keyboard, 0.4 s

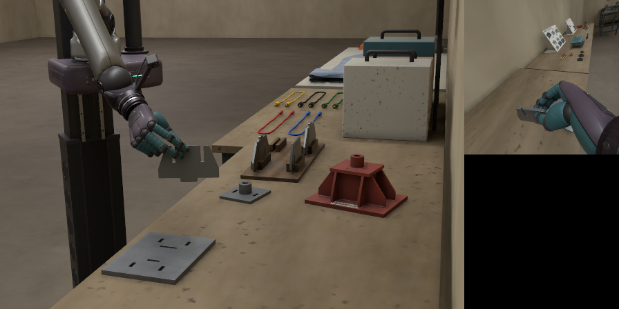R -114 338 1330, 75 65 -10, -13 -1 -99, 1, tips 15 36 124, 25 51 125, 6 52 125, -10 43 56, -22 42 50. Base. Camera 521, -1 26 97, 100 2 0

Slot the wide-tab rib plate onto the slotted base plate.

> a25 f27 s69 e9 x1 thumb 2 1 0 index 0 -1 -1
